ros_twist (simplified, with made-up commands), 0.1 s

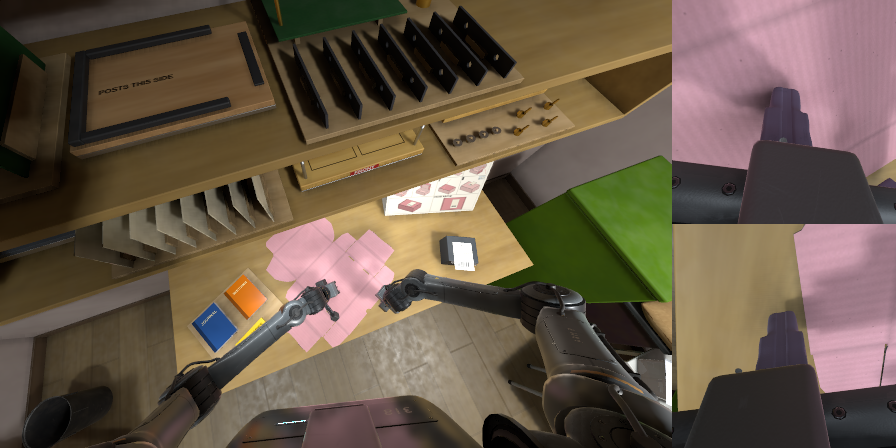R 238 -201 27, 0 0 -100, 74 67 0, 0. L 310 1 17, 28 -32 -91, 23 -89 39, 0. Base. Head -5 69. Camera 216 -5 973, 36 -3 -93, -9 -100 0

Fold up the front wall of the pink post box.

right_twist: {linear: {x: 0.014, y: 0.005, z: -0.045}, angular: {x: 0.00, y: 0.00, z: 0.00}}
right_gripper: {position: 0.000}
left_twist: {linear: {x: 0.000, y: 0.000, z: 0.000}, angular: {x: 0.00, y: 0.00, z: 0.00}}
left_gripper: {position: 0.000}
cmd_vel: {linear: {x: 0.000, y: 0.000}, angular: {z: 0.00}}
head: {pan: 0.00, tilt: 0.00}
